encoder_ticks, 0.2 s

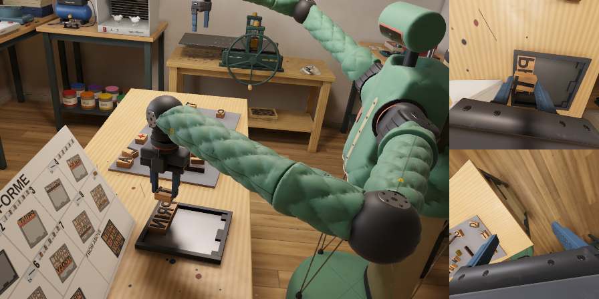R joints 123 52 -110 75 -72 101 -146, 857 -499 300, 0 0 -100, -22 -98 0, 110. L joints 110 74 -104 107 97 -93 -64, 698 514 92, 1 0 -100, -99 11 -1, 44. Torso joints 527. Base. Camera 456 1271 652, 11 -87 -48, -98 -17 8
3450,2637,796,2903,1224,3201,391,110,3302,2887,863,3264,3148,994,1322,44,527,0,0,2048

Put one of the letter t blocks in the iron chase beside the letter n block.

3450,2636,796,2901,1224,3201,391,110,3311,2918,841,3229,3135,995,1304,38,526,0,0,2048
